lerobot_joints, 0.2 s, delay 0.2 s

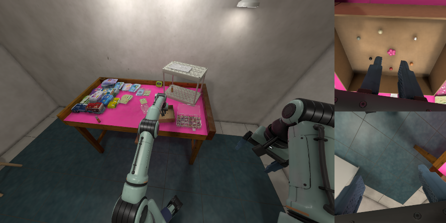R joints -46 35 -11 36 -17 111 29, 364 6 348, 0 0 -100, 0 100 0, 94. L joints 34 42 -12 42 -2 57 4, 407 636 52, 21 24 -95, -73 68 1, 30. Torso joints 179. Camera 10 64 755, 43 56 -71, 79 -61 0
{"right_j1.pos": -46.3, "right_j2.pos": 35.5, "right_j3.pos": -11.0, "right_j4.pos": 36.4, "right_j5.pos": -17.3, "right_j6.pos": 110.8, "right_j7.pos": 29.2, "right_grip.pos": 100, "left_j1.pos": 33.8, "left_j2.pos": 41.8, "left_j3.pos": -11.8, "left_j4.pos": 41.7, "left_j5.pos": -1.6, "left_j6.pos": 57.2, "left_j7.pos": 4.5, "left_grip.pos": 32, "t1.pos": 179.4}

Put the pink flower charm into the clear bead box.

{"right_j1.pos": -46.3, "right_j2.pos": 35.5, "right_j3.pos": -11.1, "right_j4.pos": 36.4, "right_j5.pos": -17.3, "right_j6.pos": 110.8, "right_j7.pos": 29.2, "right_grip.pos": 100, "left_j1.pos": 33.0, "left_j2.pos": 43.1, "left_j3.pos": -13.5, "left_j4.pos": 44.3, "left_j5.pos": -1.7, "left_j6.pos": 51.5, "left_j7.pos": 10.3, "left_grip.pos": 32, "t1.pos": 179.4}
